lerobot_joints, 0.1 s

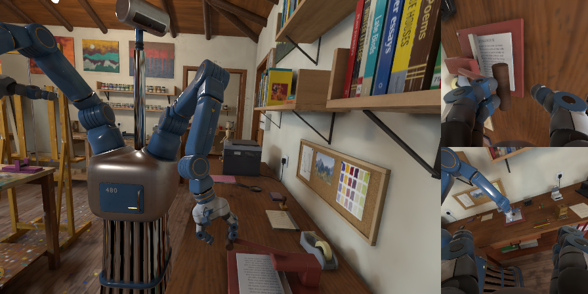R joints -1 28 -9 91 53 77 -7, 501 -71 1365, 0 92 -38, 94 -13 -32, 115, tips 0 -72 116, 15 70 117, -15 70 117. L joints 26 44 2 109 -84 41 139, 421 412 1014, 0 40 -92, 0 -92 -40, 45, tips 0 35 116, 15 -33 118, -15 -33 118. Torso joints 379. Camera 988 399 1374, -99 0 -17, -1 100 6
{"right_j1.pos": -1.0, "right_j2.pos": 28.0, "right_j3.pos": -9.0, "right_j4.pos": 91.2, "right_j5.pos": 53.1, "right_j6.pos": 77.4, "right_j7.pos": -7.4, "right_grip.pos": 100, "right_thumb_x.pos": 0.0, "right_thumb_y.pos": -71.6, "right_thumb_z.pos": 115.8, "right_index_x.pos": 15.3, "right_index_y.pos": 70.4, "right_index_z.pos": 117.4, "right_middle_x.pos": -15.3, "right_middle_y.pos": 70.4, "right_middle_z.pos": 117.4, "left_j1.pos": 25.8, "left_j2.pos": 43.6, "left_j3.pos": 2.3, "left_j4.pos": 109.3, "left_j5.pos": -83.7, "left_j6.pos": 40.7, "left_j7.pos": 139.3, "left_grip.pos": 39, "left_thumb_x.pos": 0.0, "left_thumb_y.pos": 34.6, "left_thumb_z.pos": 116.0, "left_index_x.pos": 15.1, "left_index_y.pos": -33.1, "left_index_z.pos": 118.2, "left_middle_x.pos": -15.3, "left_middle_y.pos": -33.2, "left_middle_z.pos": 118.1, "t1.pos": 379.1}

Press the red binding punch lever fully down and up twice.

{"right_j1.pos": -1.0, "right_j2.pos": 27.9, "right_j3.pos": -9.0, "right_j4.pos": 91.2, "right_j5.pos": 53.1, "right_j6.pos": 77.5, "right_j7.pos": -7.4, "right_grip.pos": 100, "right_thumb_x.pos": 0.0, "right_thumb_y.pos": -71.6, "right_thumb_z.pos": 115.8, "right_index_x.pos": 15.3, "right_index_y.pos": 70.4, "right_index_z.pos": 117.4, "right_middle_x.pos": -15.3, "right_middle_y.pos": 70.4, "right_middle_z.pos": 117.4, "left_j1.pos": 27.8, "left_j2.pos": 38.6, "left_j3.pos": 4.1, "left_j4.pos": 109.4, "left_j5.pos": -77.3, "left_j6.pos": 41.1, "left_j7.pos": 130.6, "left_grip.pos": 24, "left_thumb_x.pos": 0.0, "left_thumb_y.pos": 34.8, "left_thumb_z.pos": 116.3, "left_index_x.pos": 14.8, "left_index_y.pos": -23.0, "left_index_z.pos": 115.7, "left_middle_x.pos": -15.6, "left_middle_y.pos": -23.2, "left_middle_z.pos": 115.6, "t1.pos": 379.2}
